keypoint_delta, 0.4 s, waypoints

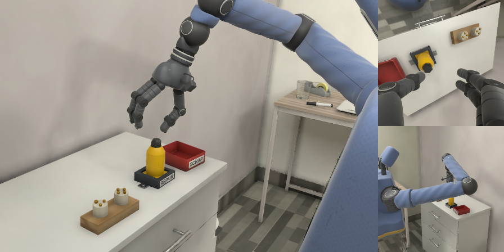R -75 375 1048, -37 92 -8, -75 -35 -56, 72, tips 0 -48 176, 15 46 178, -15 46 178. Base. Camera 553, 2 34 94, 100 -7 0

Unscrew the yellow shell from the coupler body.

R476501500589495474536538561t500500500i500500499m500500499 B500500500
